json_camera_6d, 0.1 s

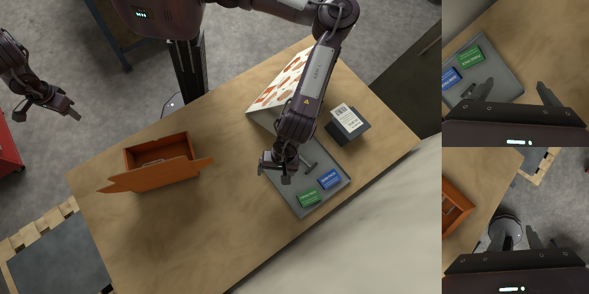R -520 -112 789, 0 32 95, -95 -30 10, 45. L 190 95 810, 2 52 85, -99 -10 9, 94. Base. Camera 1786, 1 -32 -95
{"right": {"position": [-0.520, -0.112, 0.789], "rotation": [-0.320, 0.898, -0.303, -0.947, -0.305, 0.098], "gripper": 0.045}, "left": {"position": [0.190, 0.095, 0.810], "rotation": [-0.135, 0.847, -0.514, -0.991, -0.104, 0.089], "gripper": 0.094}, "base": [0.000, 0.000, 0.000]}

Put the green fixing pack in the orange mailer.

{"right": {"position": [-0.520, -0.112, 0.788], "rotation": [-0.320, 0.898, -0.303, -0.947, -0.304, 0.098], "gripper": 0.045}, "left": {"position": [0.241, 0.111, 0.808], "rotation": [0.063, 0.833, -0.550, -0.996, 0.083, 0.013], "gripper": 0.097}, "base": [0.000, 0.000, 0.000]}
